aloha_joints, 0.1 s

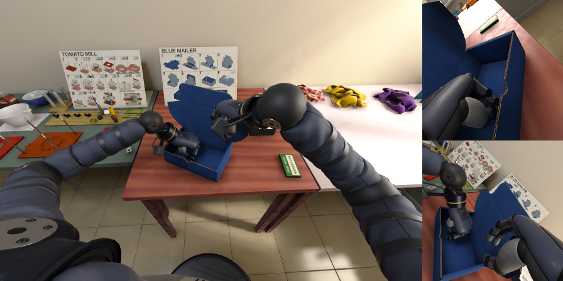R joints 66 12 -53 119 45 -92 39, 454 83 209, 15 15 -98, 70 68 21, 24, tips 15 27 125, 24 67 125, 6 67 125, -10 40 66, -22 40 59. L joints 37 58 -43 113 80 -63 -23, 470 204 15, 1 -1 -100, -46 89 -1, 0, tips 15 -50 118, 24 -43 123, 6 -35 120, -10 -42 60, -22 -41 55. Torso joints 611. Base. Camera 124 21 523, 66 19 -73, 28 -96 0
[0.646, 1.009, -0.749, 1.964, 1.397, -1.108, -0.402, 0.00, 0.015, -0.050, 0.118, 0.024, -0.043, 0.123, 0.006, -0.035, 0.120, -0.010, -0.042, 0.060, -0.022, -0.041, 0.055, 1.146, 0.202, -0.930, 2.074, 0.777, -1.602, 0.680, 0.25, 0.015, 0.027, 0.125, 0.024, 0.067, 0.125, 0.006, 0.067, 0.125, -0.010, 0.040, 0.066, -0.022, 0.040, 0.059, 0.611, 0.000, 0.000, 0.000]

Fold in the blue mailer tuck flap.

[0.633, 1.001, -0.761, 1.944, 1.384, -1.096, -0.419, 0.00, 0.009, -0.045, 0.119, 0.030, -0.052, 0.126, 0.000, -0.049, 0.129, -0.010, -0.042, 0.060, -0.021, -0.041, 0.055, 1.249, 0.168, -0.978, 2.031, 0.752, -1.657, 0.862, 0.26, 0.015, 0.027, 0.125, 0.024, 0.067, 0.125, 0.006, 0.067, 0.125, -0.010, 0.040, 0.066, -0.022, 0.040, 0.059, 0.611, 0.000, 0.000, 0.000]
